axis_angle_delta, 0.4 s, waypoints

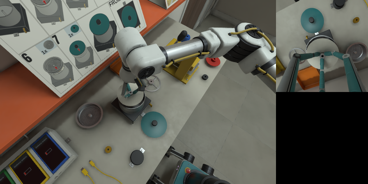R 663 -125 162, 0 0 -100, 86 50 0, 16, tips 0 -13 199, 13 8 199, -12 7 199. Camera 508 110 725, 20 -40 -89, -84 -53 5

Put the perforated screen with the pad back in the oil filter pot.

position: -0.6 0.2 -0.2; gripper: 0.1; thumb: 0.0 1.3 -0.4; index: -1.8 -1.0 -0.7; middle: 1.7 -1.0 -0.7
